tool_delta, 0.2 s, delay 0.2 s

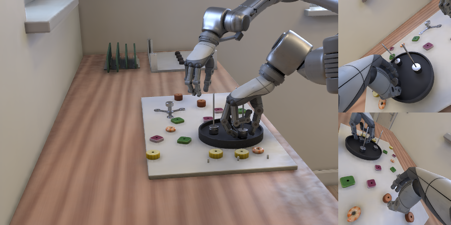R 88 407 1406, -1 100 0, -65 0 -76, 35, tips 14 25 134, 26 76 135, 7 76 135, -11 43 71. L 174 431 1106, 1 100 1, 100 -1 6, 27, tips 15 -29 134, 25 -72 135, 6 -73 135, -11 -43 71. Base. Camera 473, -1 32 95, 100 3 0

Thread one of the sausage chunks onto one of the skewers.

R500500500500500500501i500499500m501500500r500500500 L499500500501499466489t500498500i500508500m500509500r500500500 B500500500
